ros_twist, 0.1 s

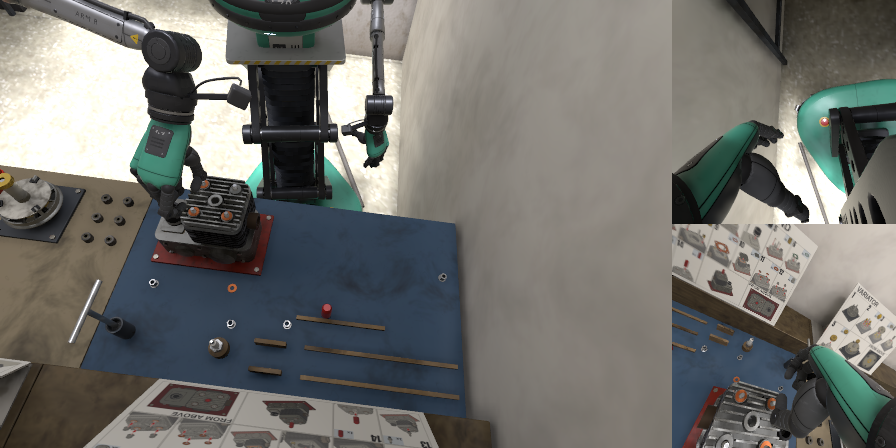R 490 -158 1008, 2 4 -100, 91 -42 0, 12, tips 17 28 107, 17 67 108, 7 43 74, -10 41 66, -21 39 60. L 70 212 636, -59 -27 -76, -63 -43 64, 96, tips 15 12 123, 21 -106 124, 4 -106 125, -13 -107 122, -28 -104 102. Base. Camera 826 24 1522, -48 9 -87, 8 100 6

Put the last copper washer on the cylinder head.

right_twist: {linear: {x: 0.000, y: 0.000, z: 0.000}, angular: {x: 0.00, y: 0.00, z: 0.00}}
right_gripper: {position: 0.012}
right_thumb: {thumb_x: 0.000, thumb_y: 0.000, thumb_z: 0.000}
right_index: {index_x: 0.000, index_y: 0.000, index_z: 0.000}
right_middle: {middle_x: 0.000, middle_y: 0.000, middle_z: 0.000}
right_ring: {ring_x: 0.000, ring_y: 0.000, ring_z: 0.000}
right_little: {little_x: 0.000, little_y: 0.000, little_z: 0.000}
left_twist: {linear: {x: 0.000, y: 0.000, z: 0.000}, angular: {x: 0.00, y: 0.00, z: 0.00}}
left_gripper: {position: 0.096}
left_thumb: {thumb_x: 0.000, thumb_y: 0.000, thumb_z: 0.000}
left_index: {index_x: 0.000, index_y: 0.000, index_z: 0.000}
left_middle: {middle_x: 0.000, middle_y: 0.000, middle_z: 0.000}
left_ring: {ring_x: 0.000, ring_y: 0.000, ring_z: 0.000}
left_little: {little_x: 0.000, little_y: 0.000, little_z: 0.000}
cmd_vel: {linear: {x: 0.157, y: 0.028}, angular: {z: 0.24}}
